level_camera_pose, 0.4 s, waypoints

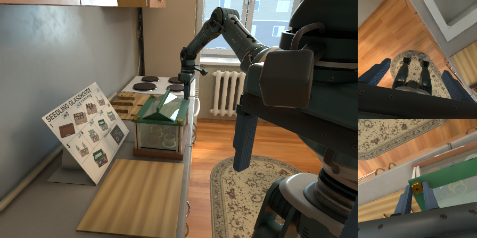R 49 400 1131, -1 100 0, -26 0 -97, 24. L 116 166 190, 0 100 0, -58 0 82, 110. Base. Camera 596, 1 42 91, 100 -2 0
R512600533499600500474500403024 L529542298500600500442500582110 B500500500

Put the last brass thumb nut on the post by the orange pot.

R513601533500600499454499411039
